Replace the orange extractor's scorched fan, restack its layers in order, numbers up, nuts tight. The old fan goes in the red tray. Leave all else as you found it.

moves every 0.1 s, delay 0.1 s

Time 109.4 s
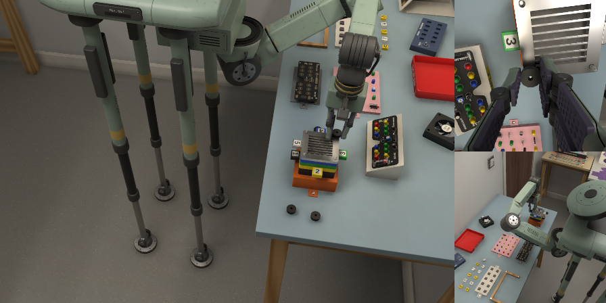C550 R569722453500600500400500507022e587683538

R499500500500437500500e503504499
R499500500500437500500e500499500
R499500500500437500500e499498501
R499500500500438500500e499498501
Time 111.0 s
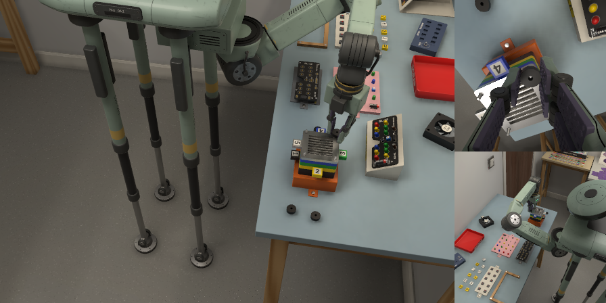C550 R569722453500600500573500432022e586681539

R500500500500562500500
R500500499500563500500
R500500499500562500500e510519489
R500500500500563500500e503506496
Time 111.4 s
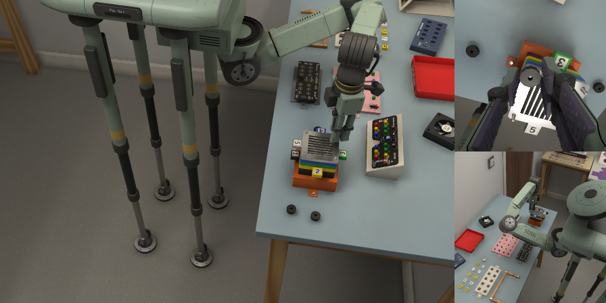C550 R569722453500600500494500400031e593692534

R500500501500563500500e500500500
R500500500500563500500e499498500
R500500500500562500500e500500499
R500500500500562500500e499499500
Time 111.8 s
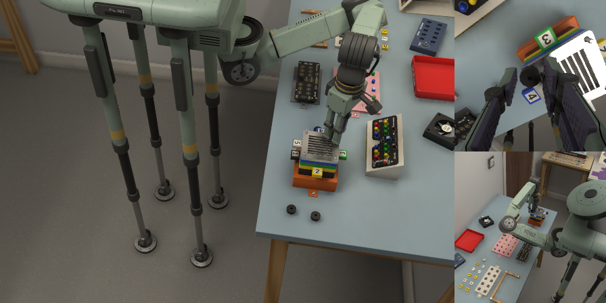C550 R569722453500600500418500442031e593692534

R500500500500563500500e500500499
R500500500500563500500e500500499
R500500500500562500500e501501499
R500500500500562500500e500500500
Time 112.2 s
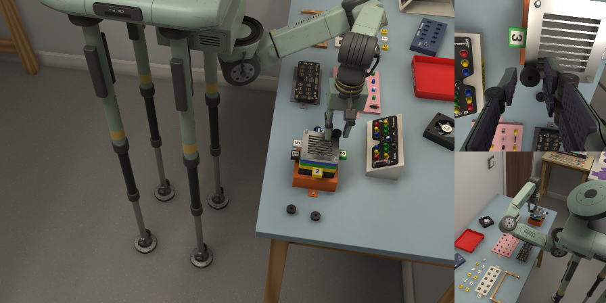C550 R569722453500600500404500528031e593693534

R500500500500563500500e498496502
R500500500500562500500e499499500
R500500500500562500500e501503498
R500500500500562500500e501502499
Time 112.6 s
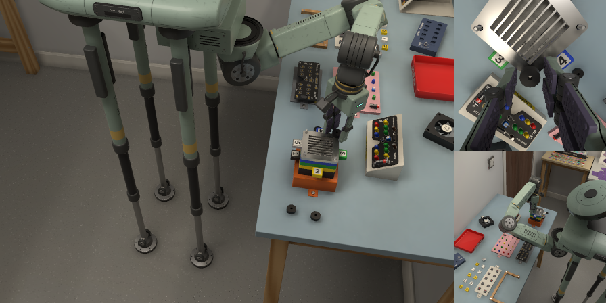C550 R569722453500600500473500596031e593693534

R500500500500562500500e499497502
R500500500500562500500e500499500
R500500500500562500500e501503498
R500500500500562500500e501502499
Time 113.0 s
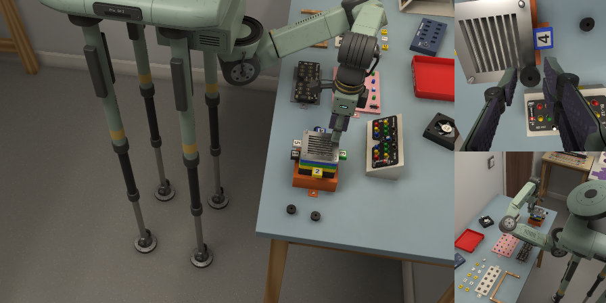C550 R569722453500600500558500581031e593693534

R500500500500561500500e498496501
R500500500500555500487e500499500
R500500500500513500500
R500500500500467500500
